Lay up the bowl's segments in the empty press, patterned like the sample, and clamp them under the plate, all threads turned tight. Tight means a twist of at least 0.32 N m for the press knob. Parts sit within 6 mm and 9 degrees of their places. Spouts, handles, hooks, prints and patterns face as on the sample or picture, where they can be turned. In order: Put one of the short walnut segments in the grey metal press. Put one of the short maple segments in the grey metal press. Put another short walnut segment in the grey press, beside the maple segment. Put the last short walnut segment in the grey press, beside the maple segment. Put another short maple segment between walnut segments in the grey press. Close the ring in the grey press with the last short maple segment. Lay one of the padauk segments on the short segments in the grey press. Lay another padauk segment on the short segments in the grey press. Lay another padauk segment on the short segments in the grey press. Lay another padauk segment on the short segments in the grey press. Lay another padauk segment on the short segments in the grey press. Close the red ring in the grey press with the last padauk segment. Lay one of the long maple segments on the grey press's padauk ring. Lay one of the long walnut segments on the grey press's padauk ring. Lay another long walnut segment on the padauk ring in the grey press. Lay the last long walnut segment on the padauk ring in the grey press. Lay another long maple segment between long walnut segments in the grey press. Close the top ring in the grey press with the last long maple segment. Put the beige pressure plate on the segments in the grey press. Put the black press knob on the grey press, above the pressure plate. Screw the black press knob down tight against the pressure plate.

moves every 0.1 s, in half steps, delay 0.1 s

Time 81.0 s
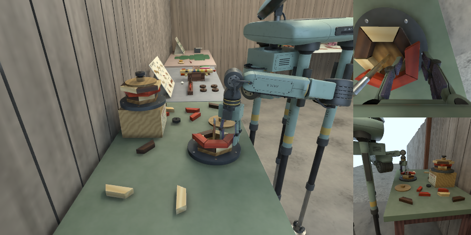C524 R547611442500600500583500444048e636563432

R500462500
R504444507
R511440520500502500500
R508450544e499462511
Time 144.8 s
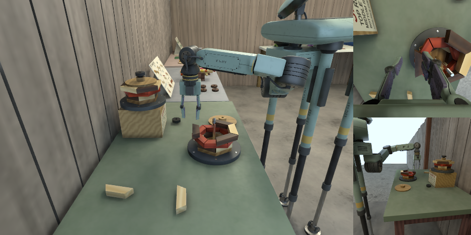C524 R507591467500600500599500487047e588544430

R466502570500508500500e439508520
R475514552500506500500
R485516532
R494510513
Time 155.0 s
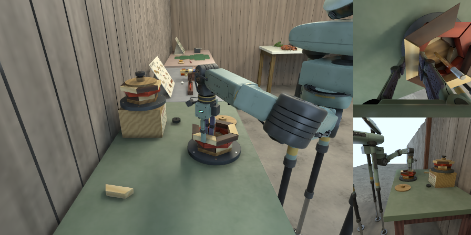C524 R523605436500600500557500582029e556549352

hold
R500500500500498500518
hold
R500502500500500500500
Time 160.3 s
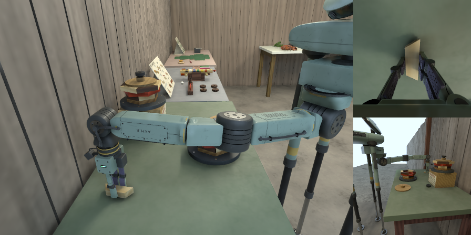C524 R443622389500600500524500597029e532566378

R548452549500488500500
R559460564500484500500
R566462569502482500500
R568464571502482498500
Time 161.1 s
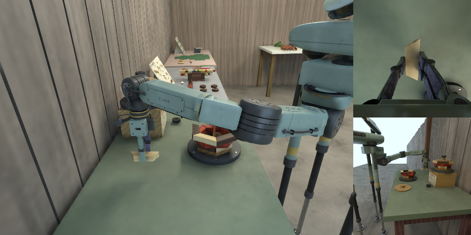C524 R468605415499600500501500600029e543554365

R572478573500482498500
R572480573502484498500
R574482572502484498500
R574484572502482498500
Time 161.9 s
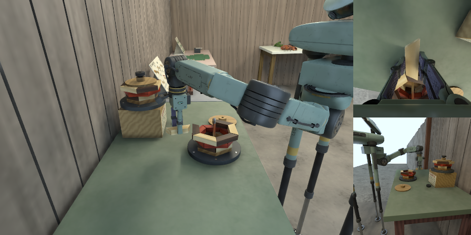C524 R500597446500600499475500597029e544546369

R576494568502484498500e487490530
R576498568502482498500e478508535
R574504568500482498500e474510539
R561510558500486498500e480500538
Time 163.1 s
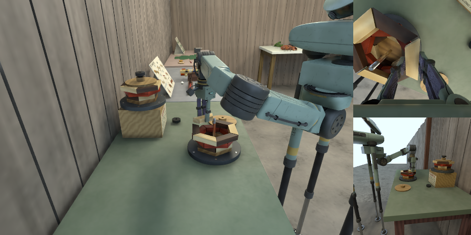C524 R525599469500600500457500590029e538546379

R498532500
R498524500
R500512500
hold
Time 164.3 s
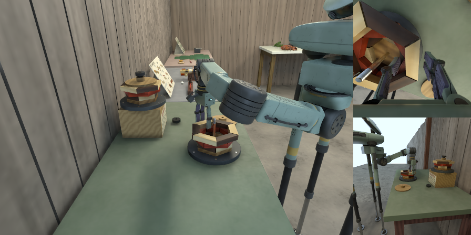C524 R525605469500600500457500590059e537548379

hold
R500486500
R500462500
R504452516500508500500
R511464543500522500500
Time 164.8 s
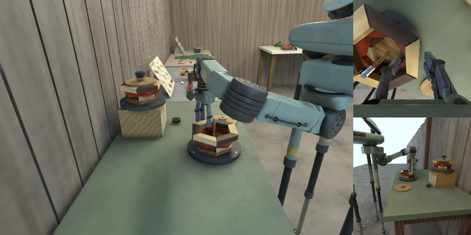C524 R525600469500600501457499590058e538545381

R520484568498532500500
R525502582500538500500
R531516585500538500500
R537522578500538500500e476520577
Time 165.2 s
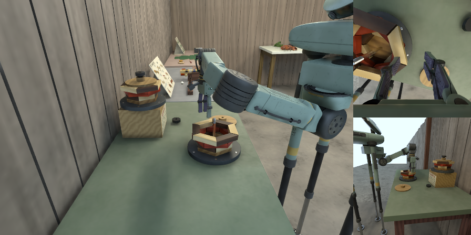C524 R529598484500600500481500598058e533545396

R543524578500540500500
R547528575502538500500
R550530571502538500500
R554532567502538500500
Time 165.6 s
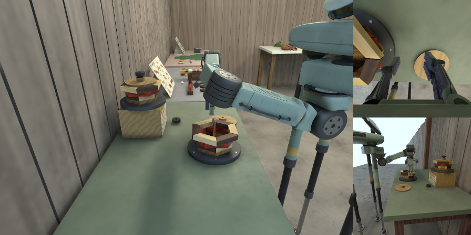C524 R539604501500600500510500600058e529549414

R557534562502538500500
R561538560502538502500
R553538546500534502500
R542538534500528500500
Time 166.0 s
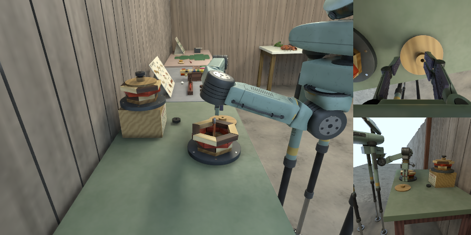C524 R551611514500600500538500593058e529553428

R526530519502520498500
hold
R502502500
hold
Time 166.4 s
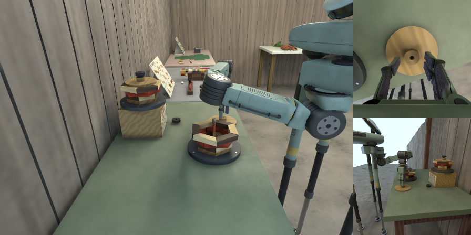C524 R556616518500600500548500588058e529556431

hold
R498518500
R498534500
R500534500
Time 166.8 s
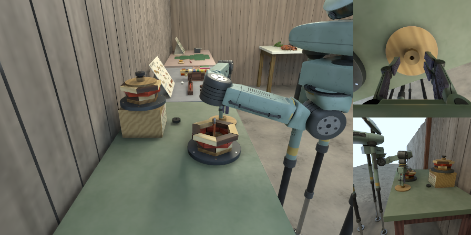C524 R556619518500600500548499588058e529557431

R500522500
R500512500
hold
hold
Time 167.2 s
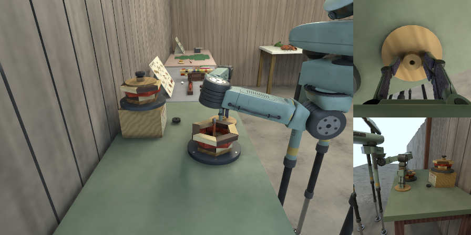C524 R556623518501600500548499588059e528559431

hold
R500500500500500502470
hold
hold
hold
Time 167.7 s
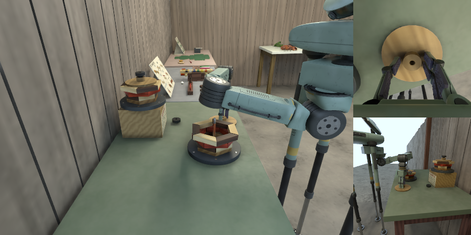C524 R556623518500600500548500588050e528558432

hold
hold
hold
hold
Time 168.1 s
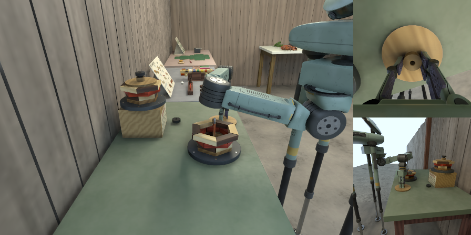C524 R556623518500600500548500588041e528558432

R500484500
R500458500e502490498
R499444488500492500500e503480488
R496446468500478498500
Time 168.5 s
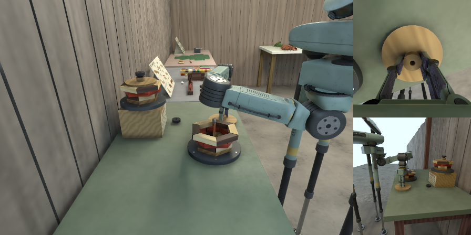C524 R556617518500600501548500588041e529556430

R491454455500468498500
R488454447498462500500
R486452445498460500500
R484454447500462500500
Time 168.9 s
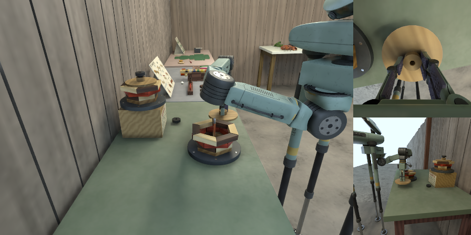C524 R554607507500600500524500597041e529549419

R480454448500462500500
R480454448498462498500e502496449
R482454448498462498500e499508454
R482454448500462500500e506496449
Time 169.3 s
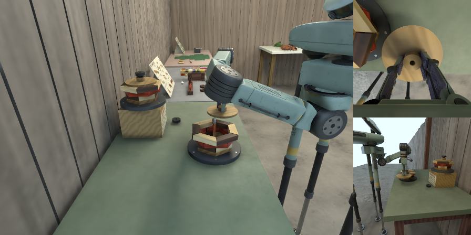C524 R550597496500600500495500600041e530546406

R482454446500462500500
R482456446498462500500
R480458444498462500500
R482460444498462500500
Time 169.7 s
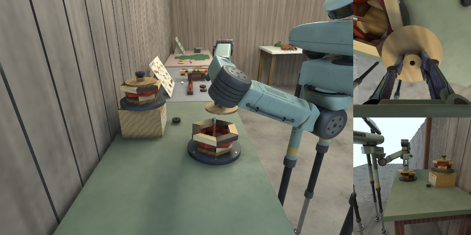C524 R546587484500600500467500594041e535541394

R479462440500462498500
R479468438500462500500
R477476436500462500500
R477484434498462500500e530496440
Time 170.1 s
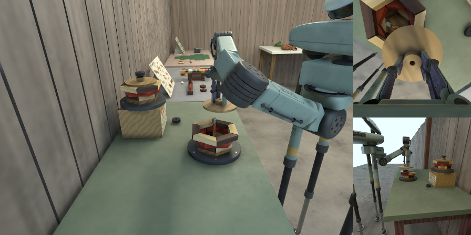C524 R541580471500600501441499581041e542538380

R475496434498462500500
R473510435500460500500
R474518445500464498500
R477520456500470500500
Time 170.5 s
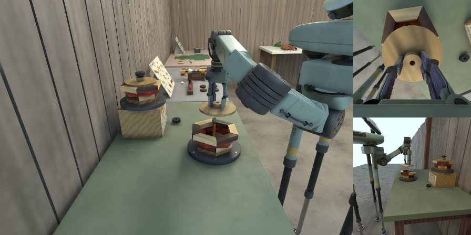C524 R536580457500600501420500560041e548539368

R485516471498482500500
hold
R500500498500498500500
hold
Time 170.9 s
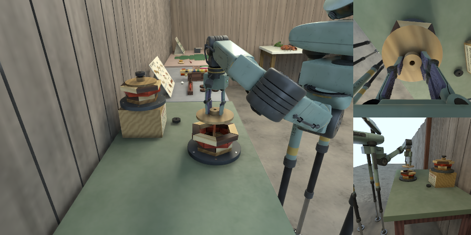C524 R533583452500600500414500551041e550539364

hold
R500506500
R500514500
R500524500e494514497
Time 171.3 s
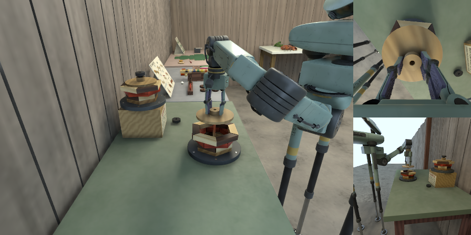C524 R533584452500600500414500550041e550540364

R500528500e492518497
R500520500
hold
hold
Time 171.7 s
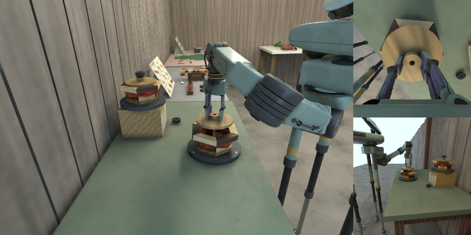C524 R533589452500600500414500550041e549542364

hold
R498526500
R500552500
R500546500
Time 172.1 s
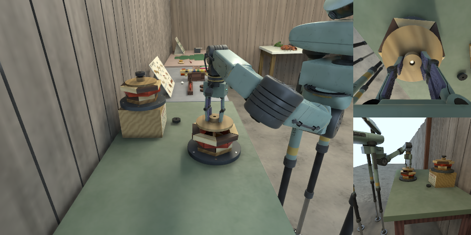C524 R533594452500600500413500550041e548544363

R500526500
R500508500
hold
hold
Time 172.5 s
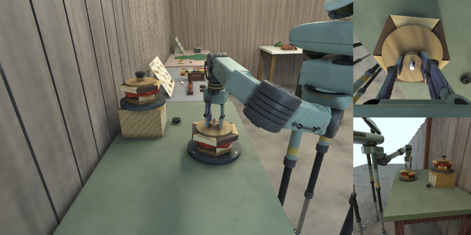C524 R533598452500600500414500550041e548545363

hold
R500502500500500500519
hold
hold
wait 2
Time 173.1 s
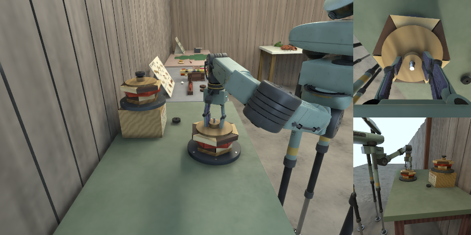C524 R533598452500600500414500550058e548545363

hold
R500476500
R500432500
R498422518e499468526
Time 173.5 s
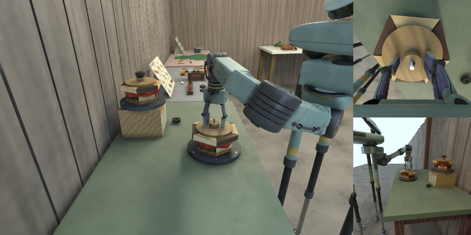C524 R533594452500600500414500550060e549542363

R492456553e476476555
R483492582e460482577
R476514593e453494588
R474522595e444526591
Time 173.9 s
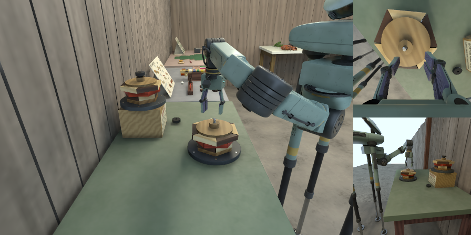C524 R530586464500600500414500550060e542538378

R471528598e446534592
R466534594e460524591
R464534593e471514588
R462536593e476518589
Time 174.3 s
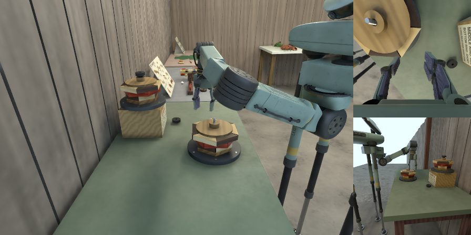C524 R524592484501600499414501550060e533544398

R461536589e479524587
R457538587
R455538585
R453540586
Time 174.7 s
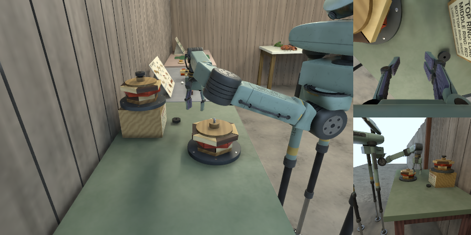C524 R515600503501600499414501550060e529549418

R449542584
R448544578502498502500
R448548576
R451548566
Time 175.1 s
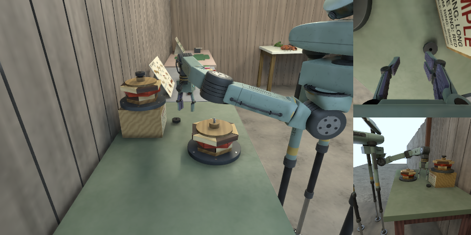C524 R504609521501600500413501549060e530556438

R461546549
R473534529
R487516511
hold
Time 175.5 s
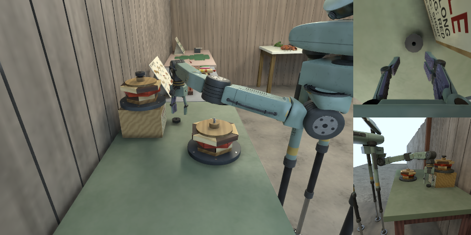C524 R497617530501600500413501549060e532561447

R500502500
hold
hold
R492502485487500507500
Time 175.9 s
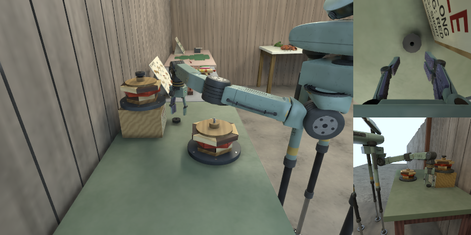C524 R497617530500600500413500550060e532561447

R483502472471500515500
R480502468466500518500
R482504468470500517500
R490516479481500512500
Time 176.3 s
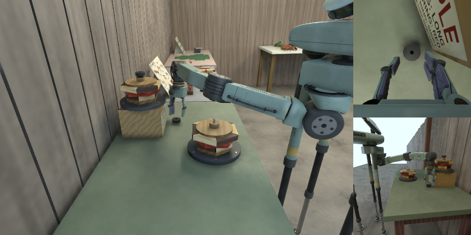C524 R494618525490598481413501549060e536560453

R495528492
R498530498
R500522500
hold
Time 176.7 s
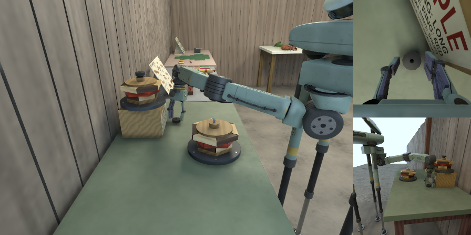C524 R493623523486596476413500549060e535562454

R500504500
hold
R500500500
R502500500500500500475
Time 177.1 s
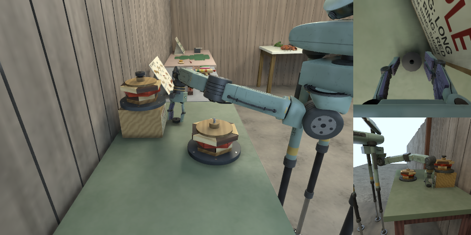C524 R493624523486596476413500549060e535562454

hold
R500500500
hold
hold
hold
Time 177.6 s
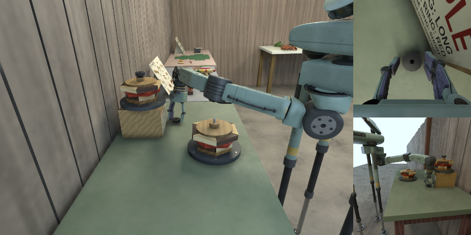C524 R493624523486596476413500549060e535562454

hold
hold
hold
hold
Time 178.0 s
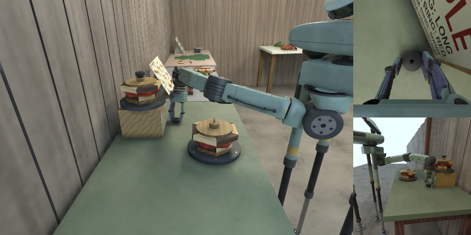C524 R493624523486596476413500549047e535562454

R500496500
R500472500
R500452502502500498500
R508460515513500493500
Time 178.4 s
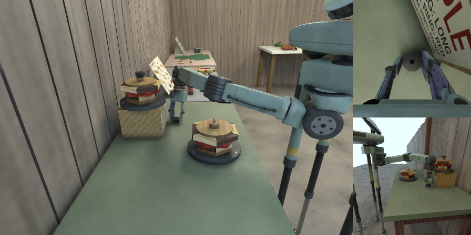C524 R493620523486596476413500550047e536560454

R515482529525500485500
R520494534532500482500
R519492528530500483500
R522482498519498490500
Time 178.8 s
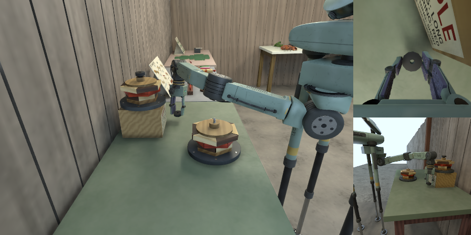C524 R496616529496600494413500550047e533560448

R524472463508496495500
R529462432502494498500e484460413
R533456414500492498500e489454401
R536454407500492498500e493458402
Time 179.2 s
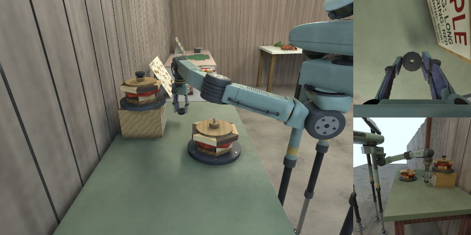C524 R502609520499600501411499546047e530553430

R538452405498490498500e501462399
R536454407498490498500
R536456409498492498500
R536454409498492498500
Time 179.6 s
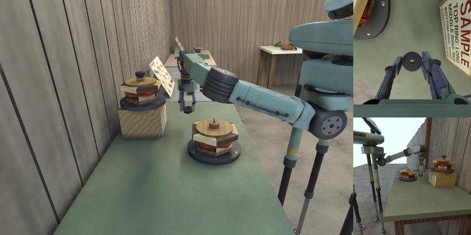C524 R510599500499600501408499540047e531545409

R536454409498492498500
R538454407498492498500
R538454409498492498500
R540456407498492498500e539480415
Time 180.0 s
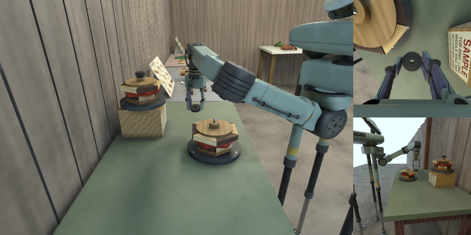C524 R518589480499600501406499535047e538537389

R542458407498492498500e541488415
R544464407500490498500e547492416
R544472409498490498500e549494418
R538494423498494498500
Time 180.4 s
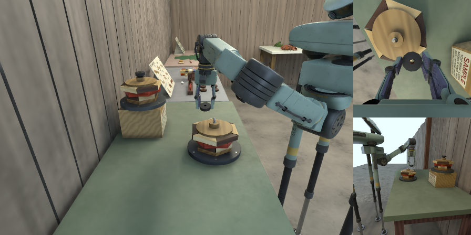C524 R528581460499600501404499528047e548535370

R528512445498496498500
R515514470
R505506489500498498500
hold
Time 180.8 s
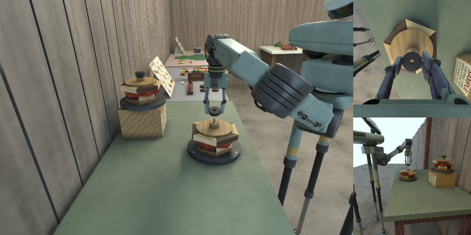C524 R533582450500600500403500526047e553537363

hold
R500504504484500504500
R501508508469500507500e486458560
R501508512463500510500e476466573
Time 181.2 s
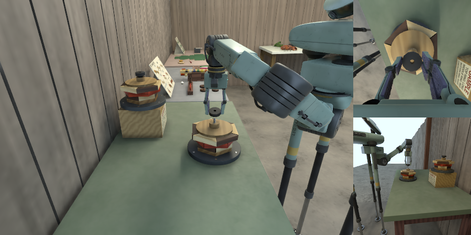C524 R533583450499600492403501525047e551532370

R501508508467500510500e471486566
R500510504481500506500e478498541
R500512502
R502516500
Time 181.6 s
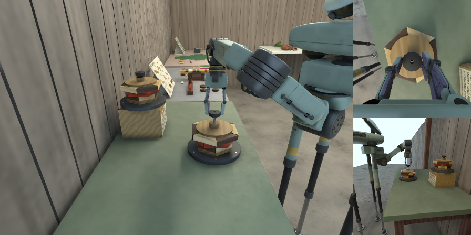C524 R533585452493596473403500525047e547531379

R502520500
R500520500
R500518500
R500510500
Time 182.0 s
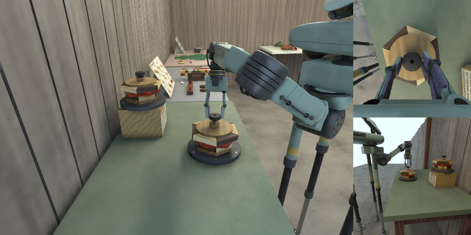C524 R533589452493596473403500525047e546532378

hold
hold
R500504500500500500510
hold
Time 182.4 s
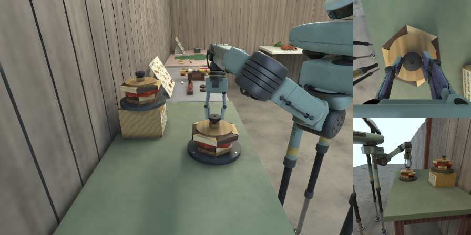C524 R533589452493596474403500525047e546532378

hold
R500500500
R500502500508502497500
R500504500521500494500
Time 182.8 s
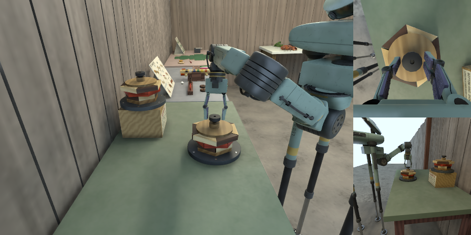C524 R533590452493596474403500525057e546533377

R500502496533500492500
R498502496537500490500
R500502498527500493500
R500502500514500496500
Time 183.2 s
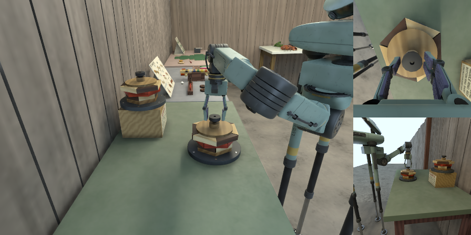C524 R533590452499600497403500525057e548543364

hold
hold
hold
R500500500500500500477
hold
